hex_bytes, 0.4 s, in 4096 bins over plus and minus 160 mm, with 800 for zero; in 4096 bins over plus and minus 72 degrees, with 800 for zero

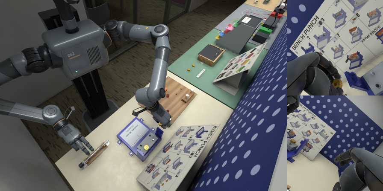R -266 734 224, 37 87 -33, 65 -50 -58, 96, tips 17 -13 122, 29 106 123, 6 107 125, -13 40 67. L 122 723 345, 12 98 16, -80 0 59, 18, tips 17 -28 123, 25 -63 125, 6 -63 124, -14 -43 56. Base. Camera 874, 3 80 59, 100 -4 0

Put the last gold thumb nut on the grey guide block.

800800800800800800000800800800800800800800800800800800800B6D7CE9D0800800800F6D8027CD7F47FF8127F58008127FA800800800800800800
